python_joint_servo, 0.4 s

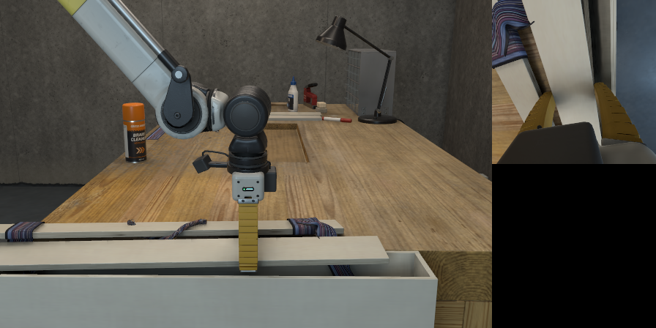R joints 5 63 138 6 91 -7, 691 -28 100, 0 10 -99, 4 -99 -10, 78. Torso joints 151. Camera 723 -872 478, -4 97 -24, 100 4 0
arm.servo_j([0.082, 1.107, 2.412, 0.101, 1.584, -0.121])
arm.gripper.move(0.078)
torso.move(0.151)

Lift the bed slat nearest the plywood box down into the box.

arm.servo_j([0.075, 1.176, 2.317, 0.090, 1.578, -0.110])
arm.gripper.move(0.067)
